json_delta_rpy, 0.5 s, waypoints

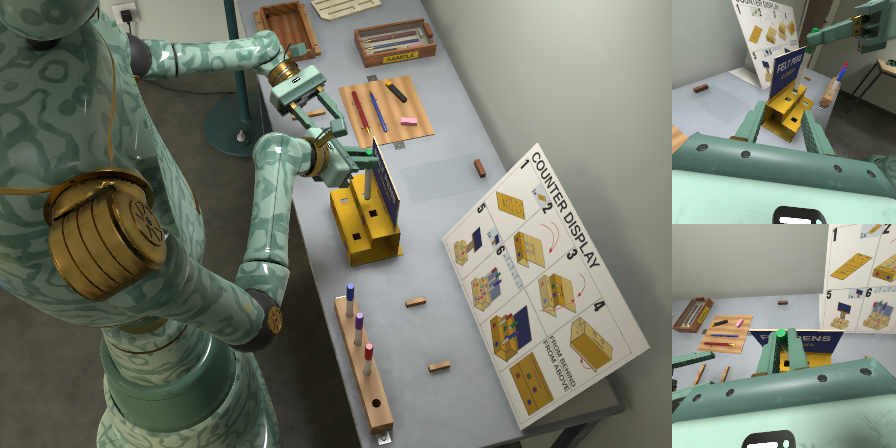R 471 42 233, 85 12 -51, 15 -99 2, 12. L 450 204 168, 34 -91 -25, -94 -35 -1, 50. Base. Camera 113 -744 1268, 20 53 -82, 94 -35 0

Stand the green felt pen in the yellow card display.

{"right": {"position": {"x": 5.0, "y": 18.0, "z": -9.3}, "rotation": {"roll": 0.7, "pitch": -0.1, "yaw": 0.0}, "grip": 0.06}, "left": {"position": {"x": -0.3, "y": -0.7, "z": 0.3}}}
